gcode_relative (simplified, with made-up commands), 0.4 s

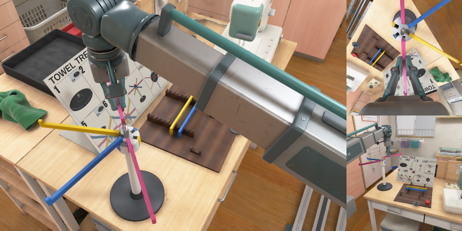R 706 -19 327, 0 -3 -100, 65 76 -3, 7. Camera 360 331 808, 33 -58 -74, -87 -50 0

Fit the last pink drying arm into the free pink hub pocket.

G91 G1 X-0.1 Y0.0 Z-22.2 A0.0 B0.0 C0.0 S0.0
